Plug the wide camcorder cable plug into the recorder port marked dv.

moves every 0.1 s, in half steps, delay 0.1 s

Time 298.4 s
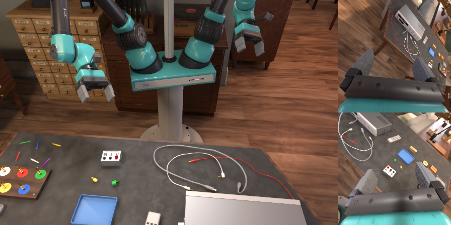C543 R439639420542544421434455440094 L583625475509556417412465467094

hold
R506502496498496502500
R514504490496488508495
R522506482492480512500
R530508476490474516500
R536512474488472518500
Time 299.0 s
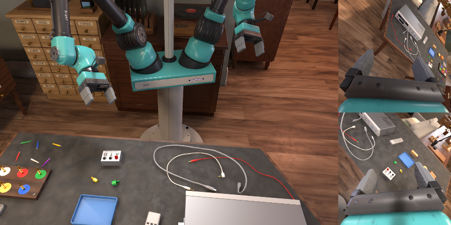C543 R442640417547544424444448435089 L583625475509556417412465467094

R538510474486470518494
R538512474488470518500
R538514476488470518500
R538514478486470518500
R536514478486472518495
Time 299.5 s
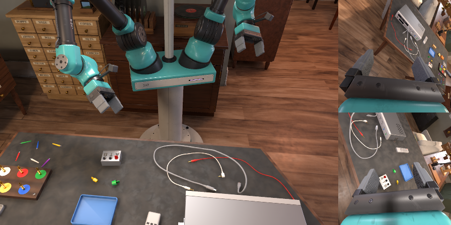C543 R452643410560545434474433431083 L583625475509556417412465467094

R538514476486472518500
R538516478486470518497
R538516480486470518500
R536516478486472518497
R538516478486472518500
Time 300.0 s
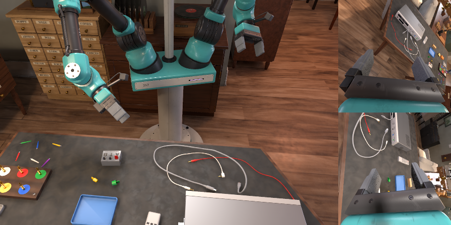C543 R463647403569548446506422438072 L583625475509556417412465467094

R538518480486470518497
R538518482486470518500
R538518480486472518497
R538516480486472518500
R536518480486472518497
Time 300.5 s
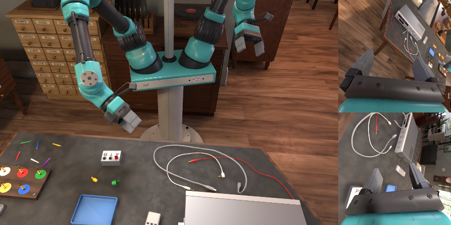C543 R473652398574554460535418455066 L583625475509556417412465467094

R536518480484470518500
R538520480484470518497
R538520480486472518500
R538518480486472518497
R538518482484472518500
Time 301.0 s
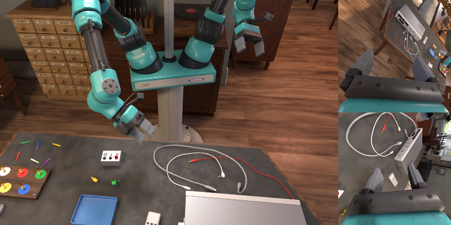C543 R483657392573562472559422479057 L583625475509556417412465467094

R540518482484470518497
R538518480484472518500
R538518480484472518496
R538516480484472518500
R540516480484472518500
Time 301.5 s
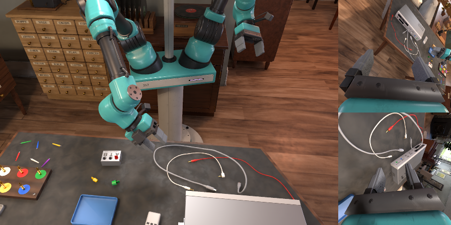C543 R493662386568571482573432509050 L583625475509556417412465467094

R540516480484472518500
R540516480484472518494
R540516480484472518500
R540514480484472518500
R542512480482472518500
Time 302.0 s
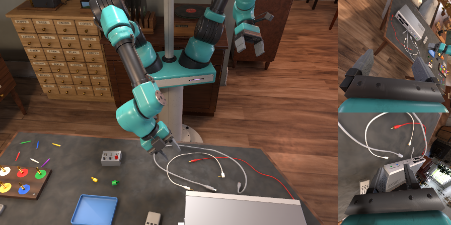C543 R504666380559580489577449539044 L583625475509556417412465467094

R542512480482474518500
R544512480484474520500
R542510480484474520500
R546510482482472518500
R544508482482472518500
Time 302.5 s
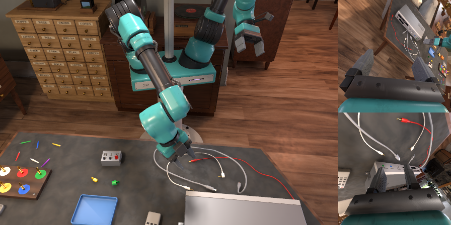C543 R516669375546588489570471565044 L583625475509556417412465467094

R546506480482474520500
R546506482482474520500
R544504486484478518500
R536502486486482514500
R526502490490486510500
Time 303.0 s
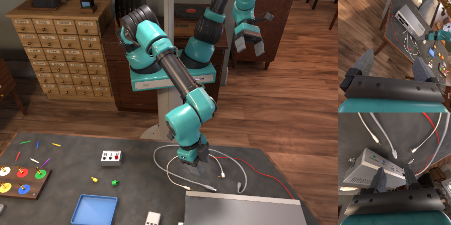C543 R528671370533593485555494583044 L583625475509556417412465467094

R516502494494492506500
R510500498496496504500
hold
hold
hold
hold
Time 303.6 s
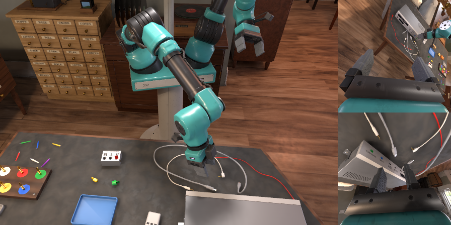C543 R531671369530594482550500586044 L583625475509556417412465467094

R504514498500498502488
R508528498500498506483
R510542498502500510500
R510550498502500514500
R510558498500498516500
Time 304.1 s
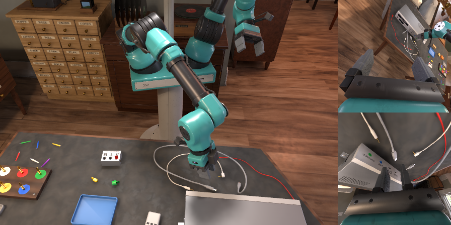C543 R533678368524596484550502587027 L583625475509556417412465467094

R510556498500498516500
R506548498502498516500
R502536496502498514500
R500526498500498510500
R500518500500498506500
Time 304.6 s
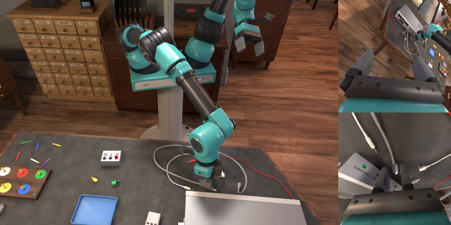C543 R534690367511598485547508588027 L583625475509556417412465467094

R500508500500500504500
hold
hold
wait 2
R500506498496500500500
R500514496492502500500
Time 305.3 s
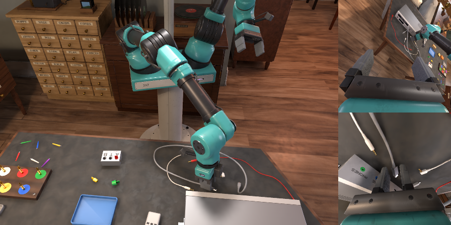C543 R534692367509599485547509588027 L583625475509556417412465467094

R498518498
R498516500
R500514500
R500510500
R500506500
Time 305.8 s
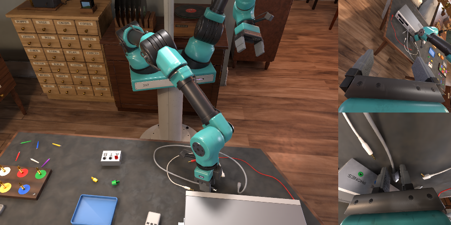C543 R534696367509598482548512587027 L583625475509556417412465467094

hold
R500502500498500500473
hold
hold
hold
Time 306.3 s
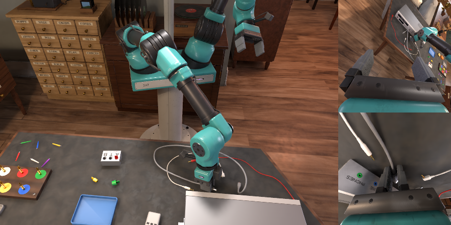C543 R534697367509598481548513587015 L583625475509556417412465467094

hold
hold
hold
hold
hold
